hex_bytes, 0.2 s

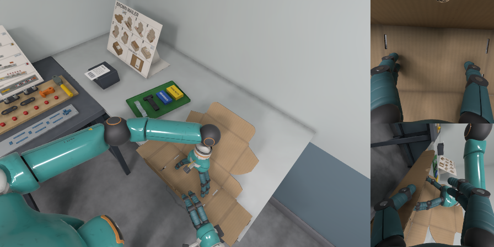R 25 665 180, -44 21 87, -7 -98 20, 63, tips 0 -42 145, 12 38 147, -12 38 146. L 36 740 291, -22 94 -25, -71 2 71, 126, tips 0 75 146, 12 -74 147, -12 -75 146. Base. Camera 759, 2 80 61, 100 -2 0

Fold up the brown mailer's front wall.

70680A86687E8847E29488008197FC800800800800800800800800800800800800102800800800800800800800800800800800800
